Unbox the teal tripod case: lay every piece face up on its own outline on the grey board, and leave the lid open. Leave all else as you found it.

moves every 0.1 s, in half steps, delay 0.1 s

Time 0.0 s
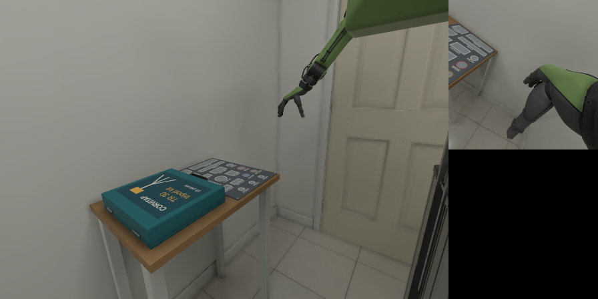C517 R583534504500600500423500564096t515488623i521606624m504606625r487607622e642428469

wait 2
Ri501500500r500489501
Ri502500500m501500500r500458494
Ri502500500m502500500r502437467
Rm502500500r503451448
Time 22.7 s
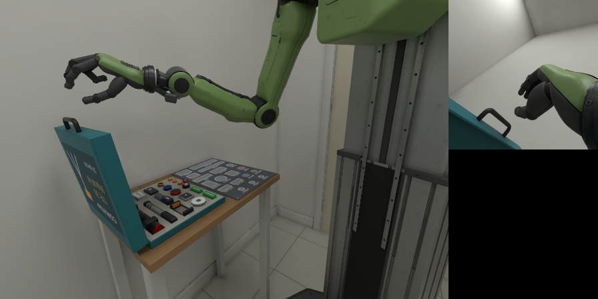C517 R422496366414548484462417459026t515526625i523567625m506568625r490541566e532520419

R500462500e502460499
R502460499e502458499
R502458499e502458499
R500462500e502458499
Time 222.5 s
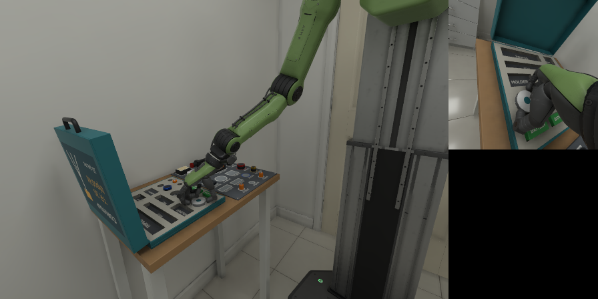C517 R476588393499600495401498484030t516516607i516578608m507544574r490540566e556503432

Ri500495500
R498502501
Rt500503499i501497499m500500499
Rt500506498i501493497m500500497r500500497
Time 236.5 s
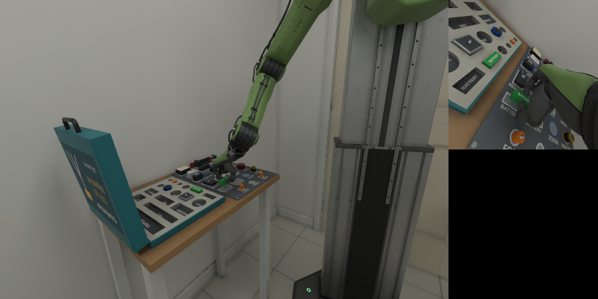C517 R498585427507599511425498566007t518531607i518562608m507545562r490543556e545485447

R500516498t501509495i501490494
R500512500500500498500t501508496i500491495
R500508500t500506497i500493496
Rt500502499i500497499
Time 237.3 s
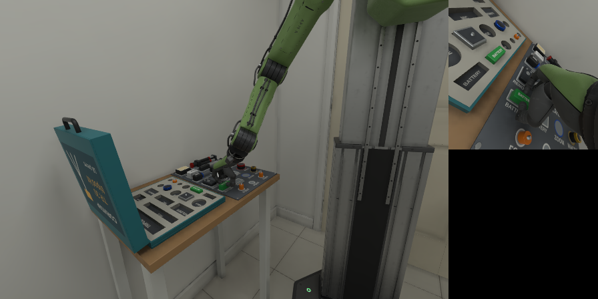C517 R498589427509599510425500567009t517530607i519563608m507545562r490543556e546487444

Ri499505500m500499505r500498504
Ri498503500m500499506r500499505
Rm500501507r500499505
Rm500500506r500499505
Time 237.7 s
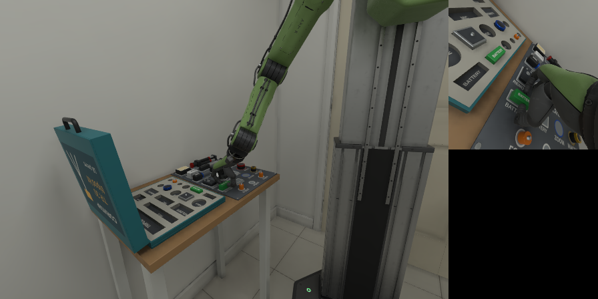C517 R498589427509599510425500567016t517525607i518568608m507544566r490541559e546487444

Rm500499505r500499505
Rm500499504
hold
R500498500
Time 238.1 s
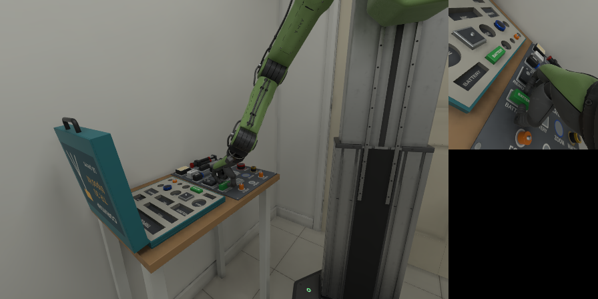C517 R498589427509599510425500567015t517525607i518568608m507543574r490540566e546487444

R500480500500496502500
R498464500500490502500
R492466495500480500500
R487476493498470496500
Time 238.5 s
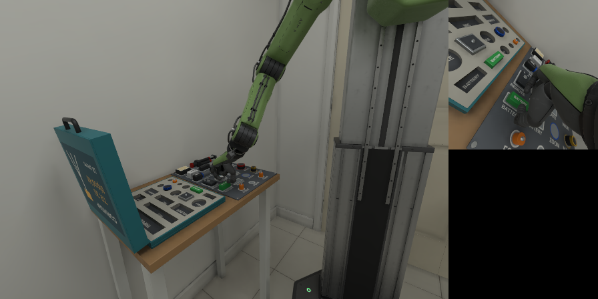C517 R497584427507599511422499563016t517525607i518568608m507543574r490540566e545484447

R481486490497464494500
R479494492497464494500
R477498492497464494500
R477496492497464494500
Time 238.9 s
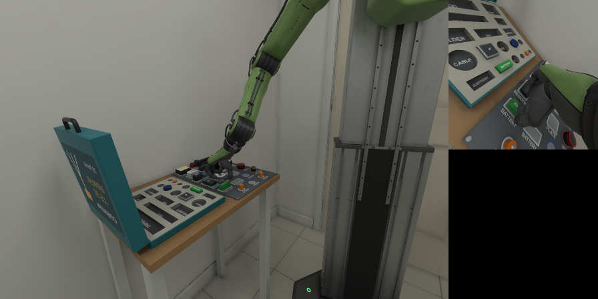C517 R493582425509599511409504541016t517525607i518568608m507543574r490540566e542479451

R479496490496464496500
R477496492496464496500
R477498492496464496500
R477498490496464498500
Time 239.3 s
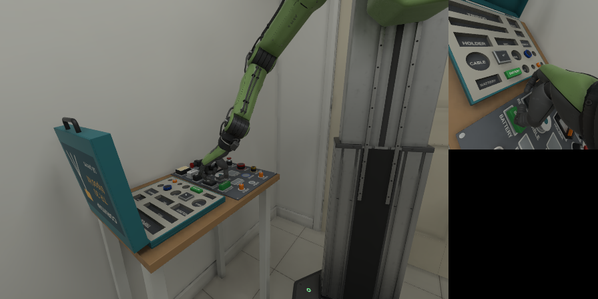C517 R489581424510599511402508516016t517525607i518568608m507543574r490540566e538475452

R479498492496464498500
R477498492496464498500
R477498492498464500500
R477500490498464500500
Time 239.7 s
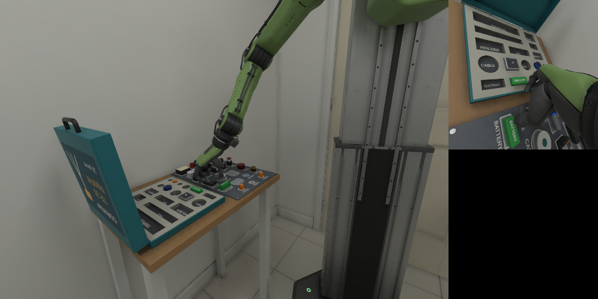C517 R484581422508599511401510489016t517525607i518568608m507543574r490540566e535473453

R477500490496464502500
R477500490496464502500
R479498490496464504500
R479500490495464506500
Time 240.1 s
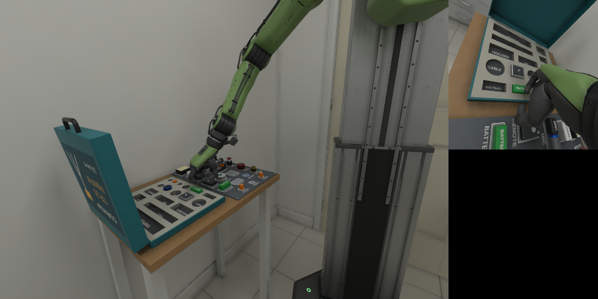C517 R479581420504599511408508463016t517525607i518568608m507543574r490540566e533472452

R479500492495464506500
R479500492495464508500
R479500492495466510500
R481502492495468512500
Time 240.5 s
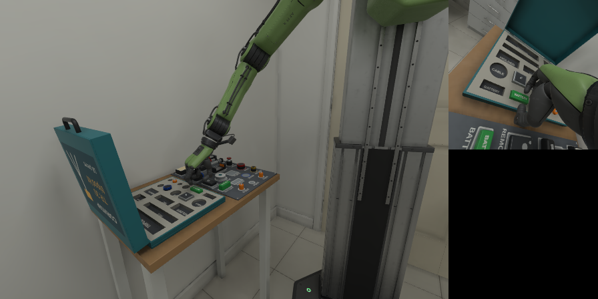C517 R474581418497600508421502439016t517525607i518568608m507543574r490540566e532473450

R483506492495470514500
R487510493495476514500
R492508495497486508500
hold
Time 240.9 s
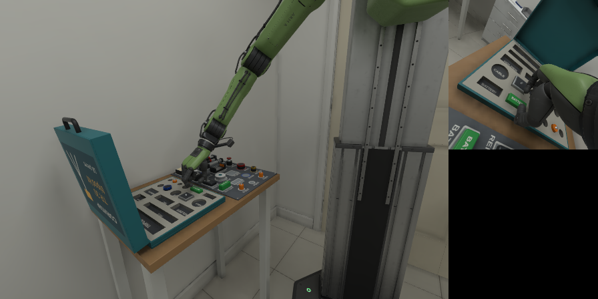C517 R471582416487599503434493425016t517525607i518568608m507543574r490540566e532477446

hold
R500500502
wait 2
R500512500500502502500
R500524500500502504500
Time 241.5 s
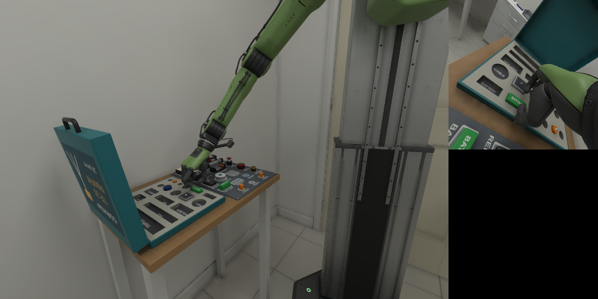C517 R470582416486599502435493425016t517525607i518568608m507543574r490540566e532478445

R502524498500502504500
R502518498
R500512500500500502500
R500508500500500502500
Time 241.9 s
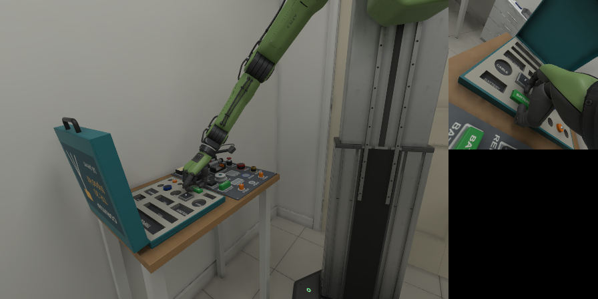C517 R471587416484599502434491426016t517525607i518568608m507543574r490540566e534483441

hold
R500502500i499500499
Rt500504500i500495499
Rt500505501i500495500
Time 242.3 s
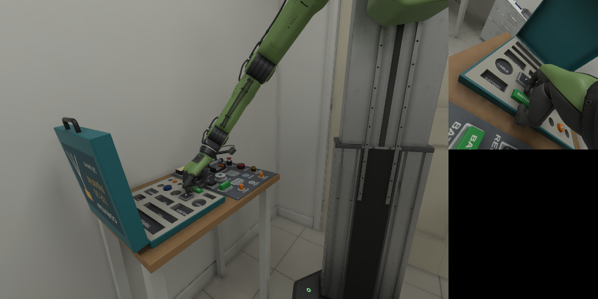C517 R470588416483599502434490426015t517526606i517568608m507543574r490540566e534484440

Rt501505500i501495500
Ri501495500
Ri500499500
Rt500498500i500499500
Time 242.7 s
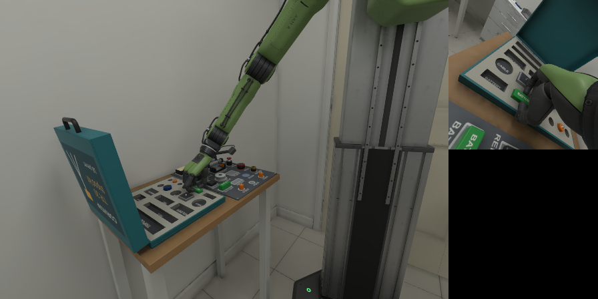C517 R470588416483599502434490426008t518530606i518562608m507543574r490540566e534484440

Rt500504498i501494497m500500498r500500499
Rt501511495i502488493m500500497r500500497
Rt502515493i503485491m500500497
Rm500500497r500500497
Rt502516492i503483491m500500497r500500497
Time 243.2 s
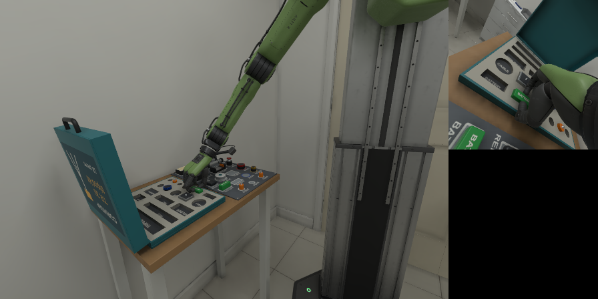C517 R470588416483599502434491426007t518531606i518562608m507544571r490540563e535484440

Rm500500497
Rm500500497r500500497
hold
R502500498m500500497r500501497
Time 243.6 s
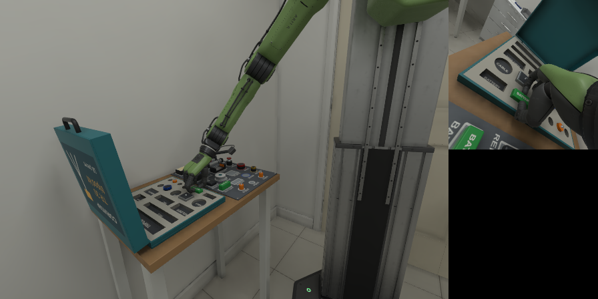C517 R470588416483599502434490426006t519531606i521561608m507544567r490540559e534484440

R502496498
R500492496500498498500i500483490m500500497r500501498
R500486496
R500470498500500496500
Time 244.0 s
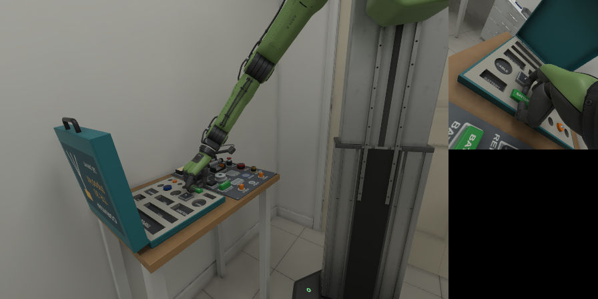C517 R470587416484599503434491426006t518531607i521561609m507544564r490542557e534483441

R500456500501504492500t501516490m500501499r500502499
R506458505503514486500
R517468512508526483500
R524478517510532485500
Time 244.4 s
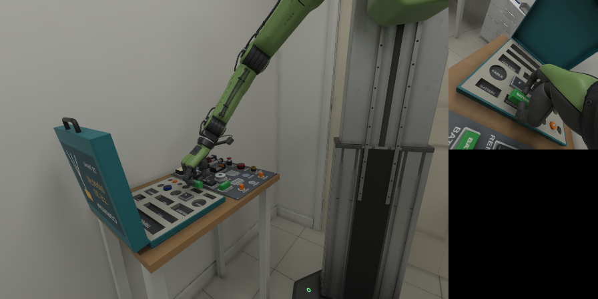C517 R471580417492600505428498430007t518531607i520561609m507545563r490544556e531475447

R528482519509534487500
R530486521509536489500
R532486521509536493500
R534488524509536495500
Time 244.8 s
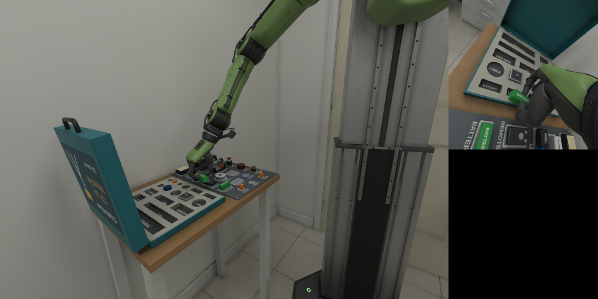C517 R478576421503599513413509451007t518531607i520561609m507545563r490544556e529466453

R534488524508538497500
R534490524506538499500
R534490524506538501500
R536488524506538503500
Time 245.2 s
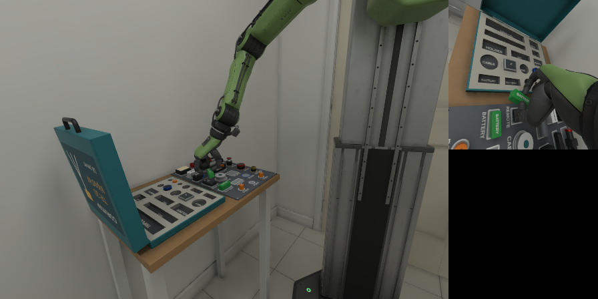C517 R485574426509598516404513477007t518531607i520561609m507545563r490544556e529462456

R537488526506536503500
R535490526506536505500t502516491
R535490526505538507500
R536490524505538507500
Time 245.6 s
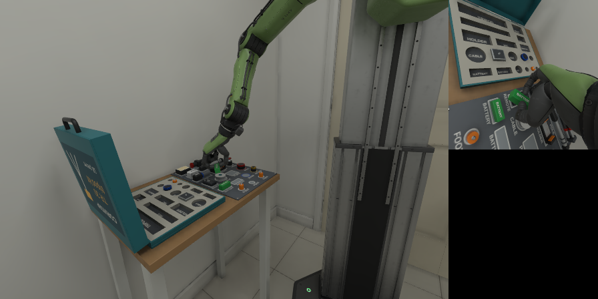C517 R492571431511598517401510505007t518531607i520561609m507545563r490544556e531460459

R538490524503536506500
R538490524503536508500
R536490524505536511500
R536490524505536511500
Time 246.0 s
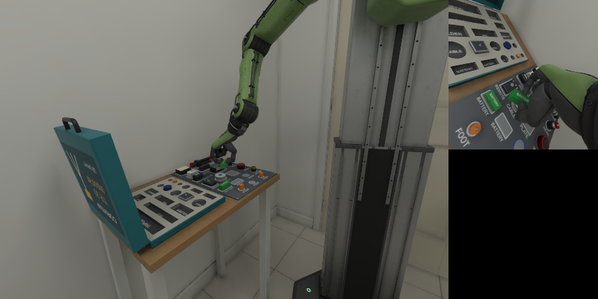C517 R499569437509598517405504532007t518531607i520561609m507545563r490544556e535461461

R538490524505536511500
R538490524505536513500
R538490524505536513500
R538490524505532511500
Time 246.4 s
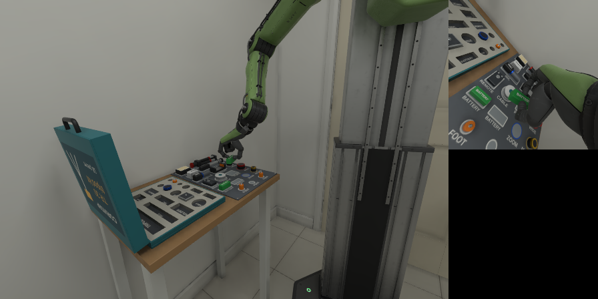C517 R506567442506598518417495556007t518531607i520561609m507545563r490544556e540463462

R534492522503528508500
R523494514501516506500
R510498505502506502500
hold
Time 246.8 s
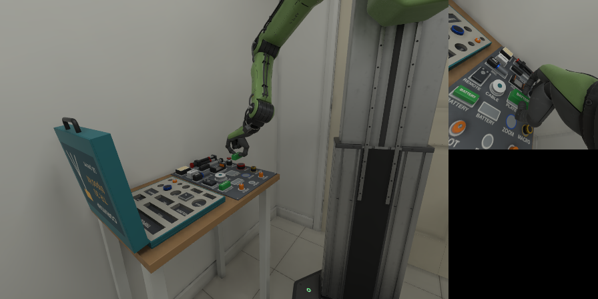C517 R512565446503598519428489568007t518531607i520561609m507545563r490544556e544464464

hold
R500500500t503516491 B500500501
B500500508
B500500517
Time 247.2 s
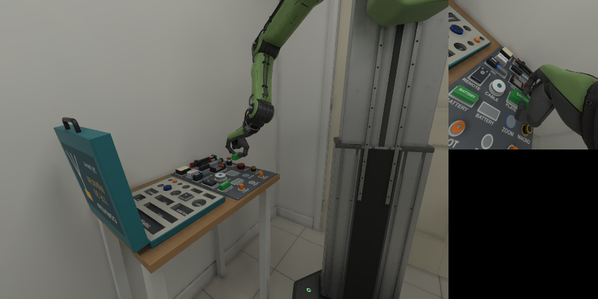C517 R512565446503598520428489568007t519531607i520561609m507545563r490544556e544464464

B500500520
B500500513
hold
hold
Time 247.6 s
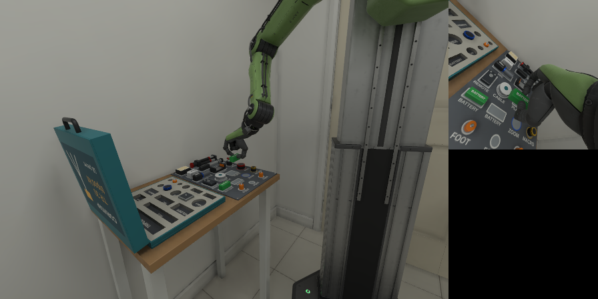C517 R510565440502598520425489565007t519531607i520561609m507545563r490544556e541464460

hold
R500504500 B500500500
R500518498e500518500
R500534498e500536500
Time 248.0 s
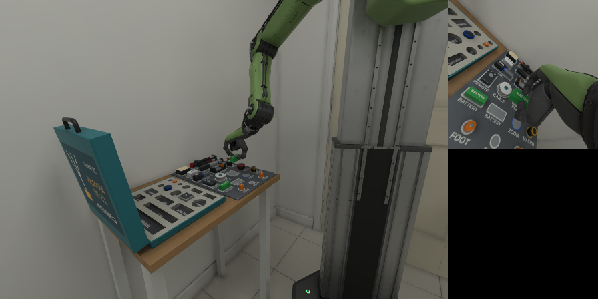C517 R510566441502598520425489565007t519531607i520561609m507545563r490544556e542464460

R502546500e500546500
R502548502e502546500
R502540500e500542500
R500524498e498526500
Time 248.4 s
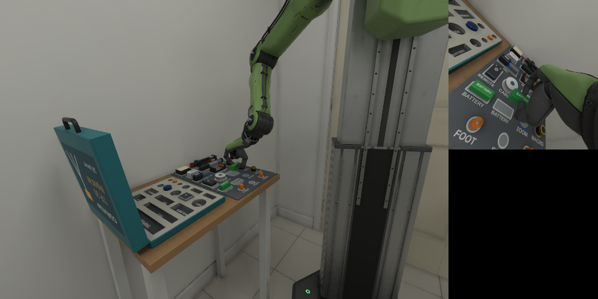C517 R510576441503598520425489565007t519531607i520561609m507545563r490544556e542473460

hold
hold
hold
hold
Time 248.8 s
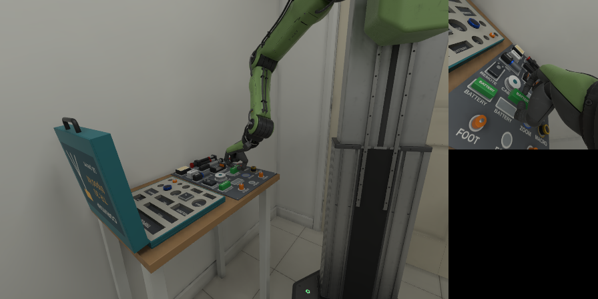C517 R510578441502598520425489565007t519531607i520561609m507545563r490544556e541476460

R500518502498502498500
R500536502497504495500t501513492i501486491
R500542502497504495500t501511494i500488493
R500538502t501510495i500489494
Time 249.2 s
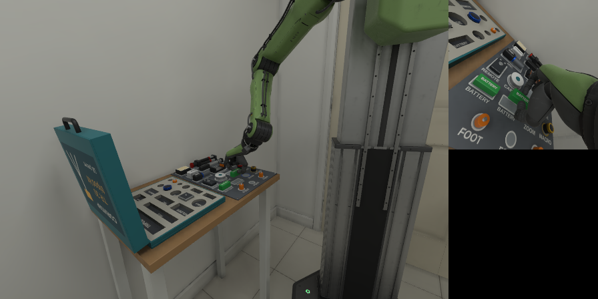C517 R510582441504598518425491566007t520531607i519561609m507545563r490544556e543479459

R500530502498502498500t501509495i501490494
R500520500498502498500t500508495i502491495
R500512500t500508496i502492496
R500506500t499506497i501494497
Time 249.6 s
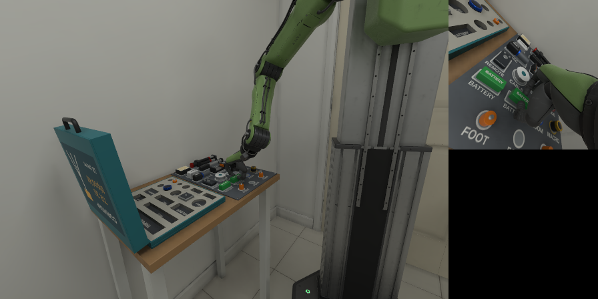C517 R510588441507598517426493567007t520531607i518561608m507545563r490544556e546484457

Rt500502499i500498499
R500502500t500499500i499500500
Rt501497500i500502500
Rt500496501i499503500
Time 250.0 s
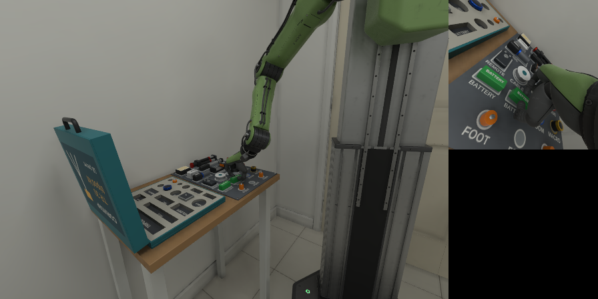C517 R510589441507598517426493567008t520530607i518562608m507545563r490544556e546485457

Rt500495501i500504500
Rt498496500i499505500m500499505r500498504
Rt498498499m500498507r500499505
Rt498500499i500502499m500498507r500499505
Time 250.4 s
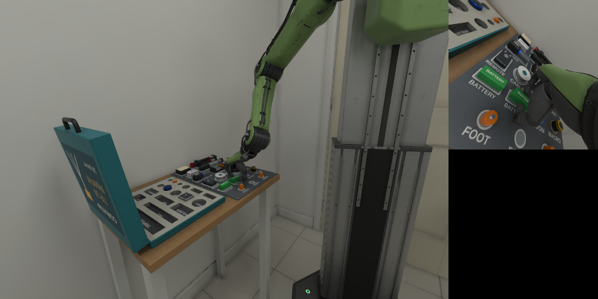C517 R510589441507598517426493567016t519525607i517567608m507544566r490542558e546485457

Rm500500506r500499505
Rt499501500m500501504r500499505
Rm500501503r500499504
Rt499500500r500499502
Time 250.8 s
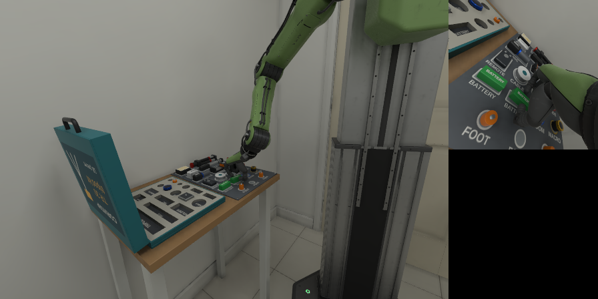C517 R510589441507598517426493567016t518525606i517569607m507543573r490541564e546485457

Rr500499501
hold
R500496500
R500480498502496500500
R498464498502492502500
R486464488500482498500
